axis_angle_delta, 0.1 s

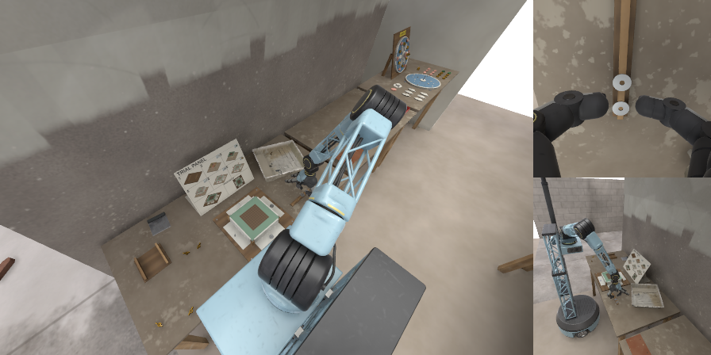R 391 -531 55, 5 0 -100, 100 0 5, 27, tips 0 -26 158, 30 122 159, 0 24 161, -30 124 157. Base. Head -43 50. Camera -3 150 1081, 47 -44 -77, -68 -73 0

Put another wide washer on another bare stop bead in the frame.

position: 0.0 0.0 -0.4; rotation: -0.89 -0.07 0.45 0.6; thumb: 0.0 0.0 0.0; index: 0.0 0.4 -0.4; middle: 0.0 0.0 0.0; ring: 0.0 0.0 0.1
base: 0.0 0.0 0.0
